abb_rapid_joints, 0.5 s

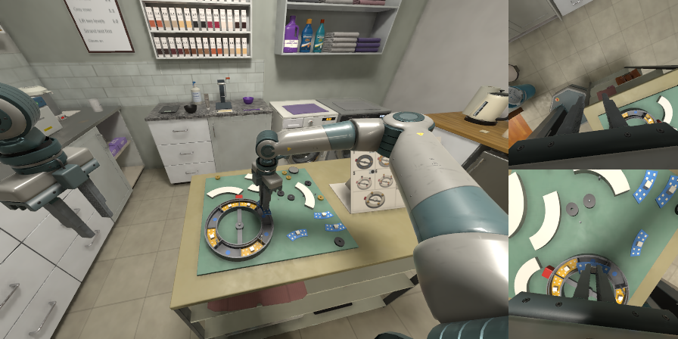R joints 98 39 -103 111 -87 80 149, 561 -174 928, 0 0 -100, -98 -22 0, 13. L joints 115 55 -96 124 -70 94 -41, 471 273 1090, 0 0 -100, 94 -34 0, 44. Torso joints 687. Base. Camera 140 -22 1427, 78 -21 -60, -26 -97 0
T_ROB_R: MoveAbsJ [97.6,38.5,-102.5,111.5,-87.4,80.4,149.5], vmax, fine, tool0;
T_ROB_R: g_MoveTo 13.1;
T_ROB_L: MoveAbsJ [114.9,55.3,-95.5,124.1,-70.2,94.5,-40.9], vmax, fine, tool0;
T_ROB_L: g_MoveTo 43.8;
Set_torso [687.0];
Set_base [0.0,0.0,0.0];

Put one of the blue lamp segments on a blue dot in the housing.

T_ROB_R: MoveAbsJ [95.0,38.4,-103.6,111.1,-90.2,78.6,149.8], vmax, fine, tool0;
T_ROB_R: g_MoveTo 10.1;
